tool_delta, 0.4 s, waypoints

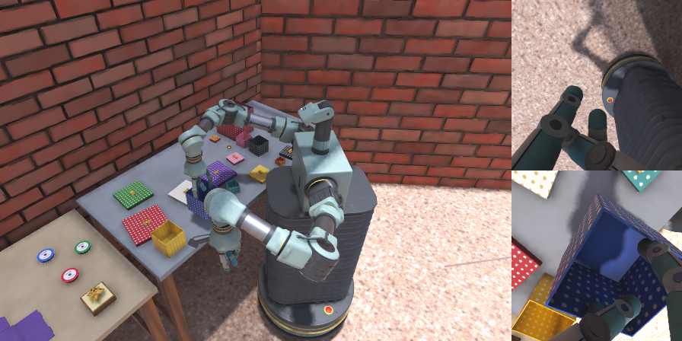R -246 941 1011, 0 100 0, 83 0 -56, 71, tips 0 34 130, 44 25 155, -41 23 155. L -93 851 596, 0 100 0, -75 0 66, 32, tips 0 -34 130, 16 -14 157, -15 -7 155. Base. Camera 1936, 0 64 77, 100 1 0

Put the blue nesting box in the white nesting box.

R500500499500500500523t500500500i519503497m483501498 L499500499500500500501t500500500i500500500m500500500 B460460501
